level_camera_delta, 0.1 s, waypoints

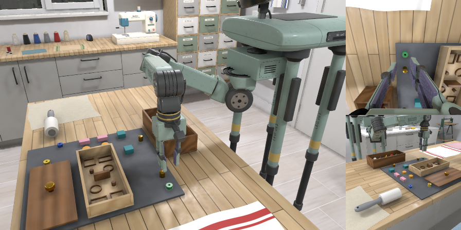R -11 483 653, 0 100 1, -92 1 -39, 31. Base. Camera 585, 0 45 89, 100 0 0

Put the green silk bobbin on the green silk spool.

R500518487499500500500 B501500500
